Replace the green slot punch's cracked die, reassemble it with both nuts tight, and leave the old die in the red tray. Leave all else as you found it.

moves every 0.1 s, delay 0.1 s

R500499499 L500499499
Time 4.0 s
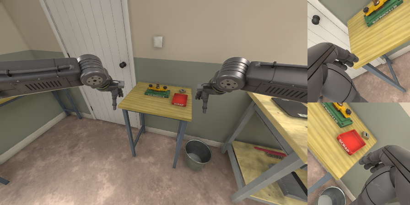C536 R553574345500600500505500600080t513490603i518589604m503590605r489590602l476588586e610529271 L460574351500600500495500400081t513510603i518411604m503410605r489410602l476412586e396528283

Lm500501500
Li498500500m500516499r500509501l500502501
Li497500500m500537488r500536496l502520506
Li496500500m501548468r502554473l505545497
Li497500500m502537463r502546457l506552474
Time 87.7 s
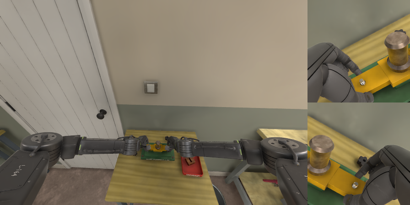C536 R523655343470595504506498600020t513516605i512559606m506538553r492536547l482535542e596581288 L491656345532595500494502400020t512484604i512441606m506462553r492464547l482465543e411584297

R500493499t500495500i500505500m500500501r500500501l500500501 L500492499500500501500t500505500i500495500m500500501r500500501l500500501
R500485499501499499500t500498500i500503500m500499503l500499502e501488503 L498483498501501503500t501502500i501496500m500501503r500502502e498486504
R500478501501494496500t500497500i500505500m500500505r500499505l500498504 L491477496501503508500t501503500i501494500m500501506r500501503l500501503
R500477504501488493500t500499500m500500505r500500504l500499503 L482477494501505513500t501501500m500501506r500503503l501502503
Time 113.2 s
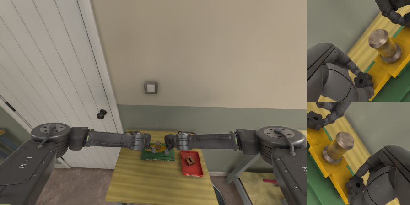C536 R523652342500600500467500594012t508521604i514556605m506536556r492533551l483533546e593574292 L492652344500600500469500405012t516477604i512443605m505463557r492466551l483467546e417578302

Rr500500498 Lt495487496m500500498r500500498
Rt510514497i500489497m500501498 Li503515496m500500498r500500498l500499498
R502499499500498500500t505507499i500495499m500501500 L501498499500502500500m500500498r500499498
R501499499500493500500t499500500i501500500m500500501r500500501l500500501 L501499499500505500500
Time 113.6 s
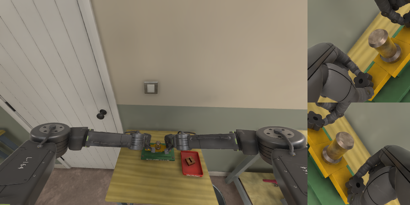C536 R523652342500600500467500594012t508521604i513556605m506537553r492533549l482533545e593574292 L492652344500600500469500405012t516477604i512443605m505463554r492466549l482467544e417578302

R501499499501489500500t499499500i500501500 L500499499500508500500
R501499499501488500500t500498500i500501500 L501499499500511500500t495487496m500499499r500499499l500499499
R501499499500489500500t500498500i499502500 L500499499500512500500
R501499499500491500500t500496500i500503500 L501498499500513500500t494487496
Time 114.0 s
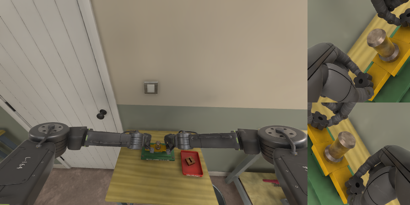C536 R523652342500600500457500590015t508520604i514557605m506536554r492533550l482533545e594573292 L492652344500600500461500408012t516477604i512443605m505463553r492465548l482466543e416577302

R500494499500493500500t502491500i499511500m500500504r500500502l500500501e499489503 L500499499500512500500
R500486498t503491500i499511500m500500505r500500503l500500502 L501499499500512500500
R503472496t504494500i499508500m500500505l500500503 L500499499500510500500
R509459491500500500500t503497500m500500504r500501503 L500499498500509500500t492487496i503516495r499499499
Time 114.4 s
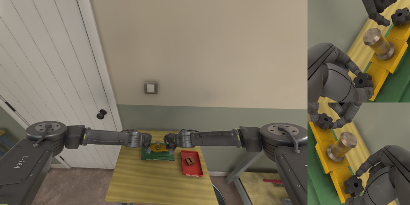C536 R523650342500600500450500587028t510511604i513568605m506536558r492533552l482533547e594568292 L492652344500600500450500414012t516477604i512443605m505462553r492465547l482465543e415575301

R520457482500502500500m500500503
R533464470500503500500r500500502l500500501e537476473 L501499498500504500500
R542473462500503500500l500500501
R546479458499503500500
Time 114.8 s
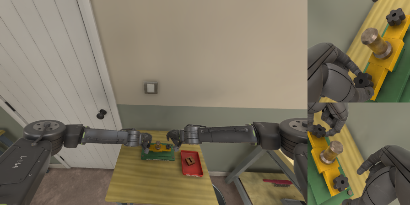C536 R530637336500600501452499588030t512510604i513569605m506536562r492534555l482533549e605560285 L492652344500600500445500417012t516477604i512443605m505462553r491464547l482465543e415575301

R540484462499503500500l501500501
R531488470
R520492480
hold
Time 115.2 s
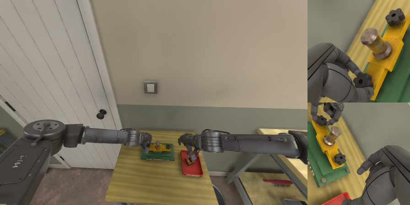C536 R542632325500600500454500589030t512510604i513569605m506536562r492533555l482533550e615558272 L492652344500600500445500417012t516477604i512443605m505462553r491464547l482465543e414574302

R504498495
hold
hold
hold
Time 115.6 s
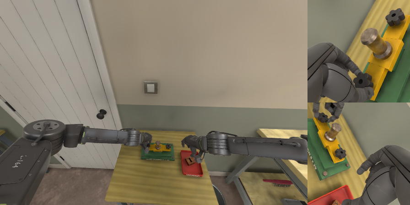C536 R543631323500600500455500589030t512510604i513569605m506536562r492533555l483533550e616558271 L492652344500600500445500417012t516477604i512443605m505462553r491464547l482465543e415574302

hold
hold
R501499499
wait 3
Lt492488496
L500499499500497500500t496494498i502508498
L500499499500492500500t500501500i500499500
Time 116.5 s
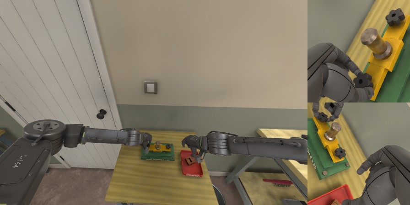C536 R544631324500600500455500589030t512510604i513569605m506536562r492533555l483533550e617558271 L492652344500600500445500417013t516477604i512443605m505462553r491464547l482465543e415575302

L500499498500488500500
L500499498500488500500t500501500i500498500
L500499499501490500500t500502500i500498500
L500498499500492500500t500503500i500497500
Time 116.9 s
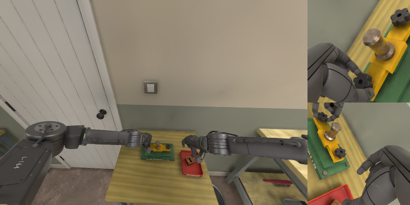C536 R544631324500600500455500589030t512510604i513569605m506536562r492533555l483533550e616558271 L492652344500600500455500411016t516479604i512440605m505462553r491464547l482465543e415577302

L500490499t499510500i500492500m500501504r500500501l500502502
L499481498500497500500t498510500i500492500m500502506r500502505l500502505e498488502
L494467495500500500500t498508500m500501507r500501504l500501503e490478500
L486458490500502500500t498504500m500500505r500502506l501500502e479471495
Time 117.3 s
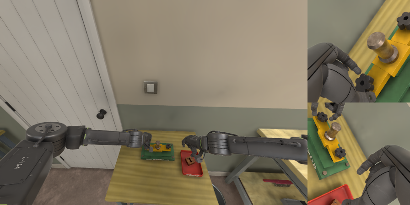C536 R544631324500600500455500589030t512510604i513569605m506536562r492533555l483533550e616558271 L492648344500600500460500408027t514488604i512433605m505464557r491465549l482467546e414574302

L472459480500506500500i501499500m500499504l501500501
L459467471500509500500r500501504
L451476465500510500500r500500502l500500501
L451481464500510500500m500500501l500500501
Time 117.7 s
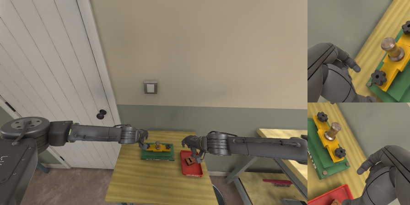C536 R544632324500600500455500589030t512510604i513569605m506536562r492533555l483533550e616558271 L483637338500600501454500411031t513490604i513431605m505463562r491466554l482467547e401567295

L459485469500509500500r500500501l500500501
L469490476499507500500l500500501
L482494486l500500501
Ll500500501
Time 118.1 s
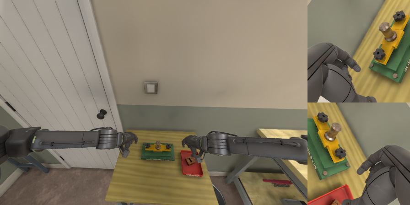C536 R544632324500600500455500589030t512510604i513569605m506536562r492533555l483533550e617558271 L470632329500600501446501416031t513491604i513431605m505463562r491466555l482467548e389563285

L497499497l501500501
Ll501500501
hold
Ll500500501
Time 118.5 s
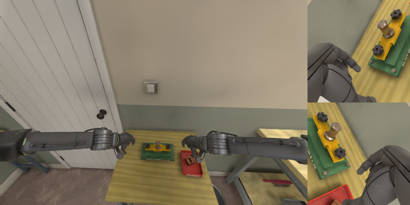C536 R544632324500600500455500589030t512510604i513569605m506536562r492533555l483533550e616558271 L469632328500600500446500416031t513491604i513431605m505463562r491466556l482467549e389563284

hold
hold
hold
hold
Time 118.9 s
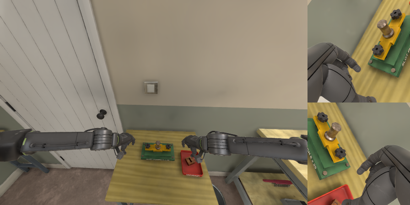C536 R544632324500600500455500589030t512510604i513569605m506536562r492533555l483533550e616558271 L469632328500600500446500416031t513491604i513431605m505463562r491466556l482467550e389563284

hold
hold
hold
hold
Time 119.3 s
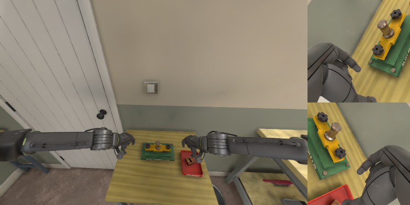C536 R544632324500600500455500589030t512510604i513569605m506536562r492533555l483533550e616558271 L469632328500600500446500416031t513491604i513431605m505463562r491466556l482467550e389563284

done
